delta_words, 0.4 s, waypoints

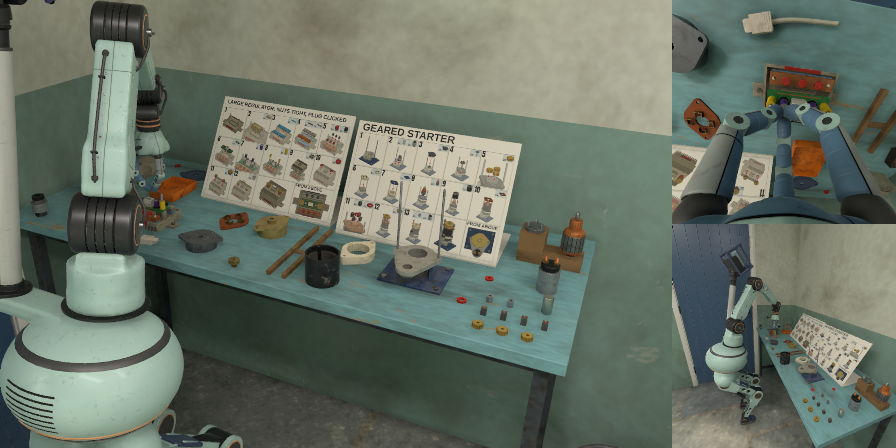R -466 673 1584, -2 100 -7, -68 4 73, 4, tips 0 -9 147, 8 5 147, -10 6 147. Base. Camera 783, 1 44 90, 100 -1 0

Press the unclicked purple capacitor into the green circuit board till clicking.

R down 6 ccw 1 close 3t500506499i494496498m506497499 B500500500
